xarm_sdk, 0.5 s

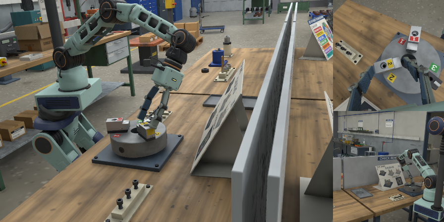R 467 -411 140, -44 -33 -84, -58 81 -2, 87. Base. Camera 702 -1385 540, -16 92 -35, 99 14 -7
arm.set_servo_cartesian([466.9, -411.0, 140.2, -178.9, -33.3, -145.0])
arm.set_gripper_position(538)
base.move(0.0, 0.0, 0.0)

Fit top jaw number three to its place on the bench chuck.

arm.set_servo_cartesian([525.3, -308.7, 144.8, -172.8, -16.3, -177.4])
arm.set_gripper_position(310)
base.move(0.0, -0.1, 0.0)
